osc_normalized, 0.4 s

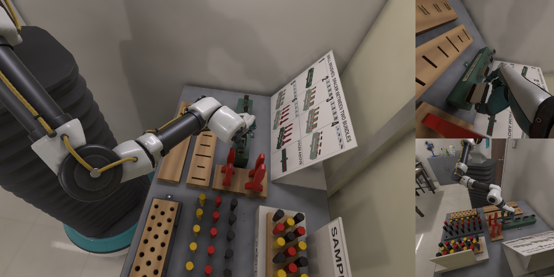R 429 -489 81, 22 -31 -93, 81 58 0, 35, tips 15 12 124, 15 80 126, 6 45 63, -10 43 56, -22 42 51. Base. Camera 14 -706 704, 43 39 -81, 70 -71 3

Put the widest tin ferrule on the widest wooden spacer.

[0.002, 0.001, -0.054, -0.001, -0.007, -0.007, 0.57, 0.000, 0.000, 0.000, 0.000, 0.000, 0.000, 0.000, 0.000, 0.000, 0.000, 0.000, 0.000, 0.000, 0.000, 0.000, 0.000, 0.000, 0.000]
